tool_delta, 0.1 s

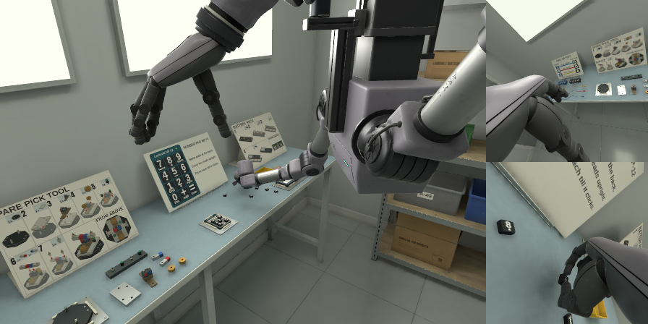R -17 735 1417, 29 90 34, -54 -14 83, 3, tips 16 33 108, 22 59 109, 5 44 68, -11 40 60, -27 38 55. L -90 128 429, 0 100 0, 100 0 -4, 96, tips 15 12 123, 26 -105 124, 5 -106 125, -16 -106 122, -40 -102 103. Base. Camera 759, -1 39 92, 100 3 0

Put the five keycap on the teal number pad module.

R509491480493508480497t500503499i500497499m500500498r500501499l500501499 L500500500
